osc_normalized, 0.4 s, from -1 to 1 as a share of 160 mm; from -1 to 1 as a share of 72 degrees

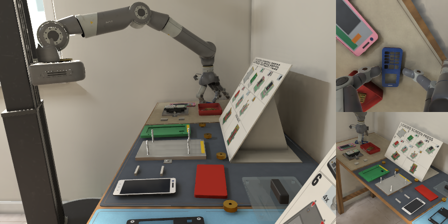R 799 18 11, 4 2 -100, 94 35 4, 52, tips 0 -39 161, 30 125 157, 0 37 164, -30 124 157. Camera 146 -1203 326, 31 92 -25, 94 -33 -6

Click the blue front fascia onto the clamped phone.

[0.001, -0.001, -0.003, 0.000, 0.000, 0.000, 0.59, 0.000, 0.068, -0.022, 0.000, 0.000, 0.000, 0.000, -0.077, -0.019, 0.000, 0.000, 0.000]
